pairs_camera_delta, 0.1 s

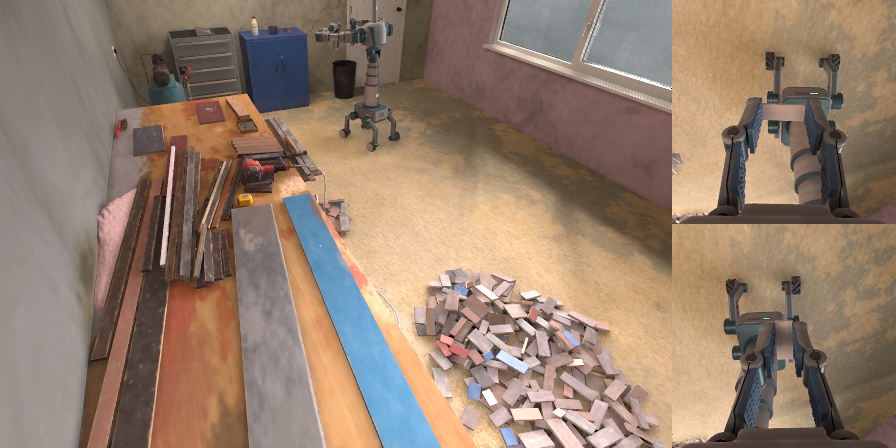R 184 -1957 4225, 1 79 61, 75 -41 52, 15. L 3 -1856 4090, 0 79 61, 76 -40 52, 39. Base. Camera 1950, 0 -79 -61

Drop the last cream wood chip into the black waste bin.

R: position x=-1 y=+0 z=+0 rotation rx=-0.1 ry=+0.0 rz=+0.0 grip=-14 | L: position x=-1 y=+0 z=+0 rotation rx=-0.1 ry=+0.0 rz=+0.0 grip=-39 | base forward=+49 left=-25 turn_left=-0.9
